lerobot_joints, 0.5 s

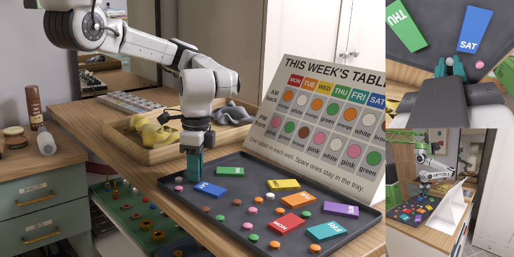R joints 4 72 104 130 -68 -91 -60, 412 -266 20, 0 0 -100, -97 -22 0, 18. Torso joints 445. Base. Camera -364 -707 464, 81 47 -34, 50 -87 0
{"j1.pos": 4.4, "j2.pos": 72.4, "j3.pos": 104.2, "j4.pos": 130.3, "j5.pos": -67.8, "j6.pos": -91.0, "j7.pos": -59.8, "grip.pos": 19, "t1.pos": 445.3, "forward.pos": 0.0, "left.pos": 0.0, "turn_left.pos": 0.0}

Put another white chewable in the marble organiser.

{"j1.pos": 3.7, "j2.pos": 76.3, "j3.pos": 98.2, "j4.pos": 133.6, "j5.pos": -74.7, "j6.pos": -93.6, "j7.pos": -61.3, "grip.pos": 1, "t1.pos": 445.9, "forward.pos": 0.1, "left.pos": -0.1, "turn_left.pos": 0.0}
